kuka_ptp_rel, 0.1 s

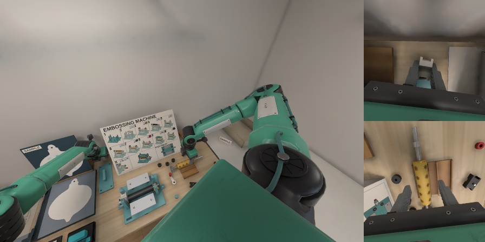R joints 77 73 -115 119 66 -60 -21, 402 -386 73, 0 0 -100, -96 27 0, 57. L joints 73 -2 -110 35 -91 44 15, 792 -19 39, 32 -17 -93, -46 -89 0, 23. Torso joints 773. Base. Camera 117 -61 752, 54 -52 -66, -69 -73 0

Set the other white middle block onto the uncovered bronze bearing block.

L: PTP_REL {A1 0.52, A2 0.95, A3 0.06, A4 1.84, A5 -0.08, A6 -0.16, A7 -0.49}
L: GRIP(0.0)
